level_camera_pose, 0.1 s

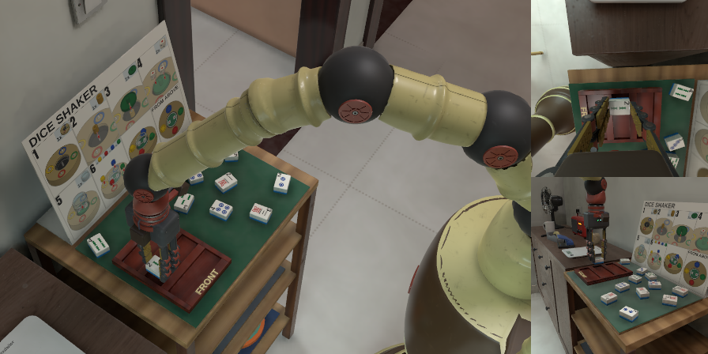R -159 1319 790, -1 100 0, -83 -1 56, 41. Camera 1396, 3 79 61, 100 -4 0
R460830448499600500417499556041

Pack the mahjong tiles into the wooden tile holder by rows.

R460831448499600500417499556035
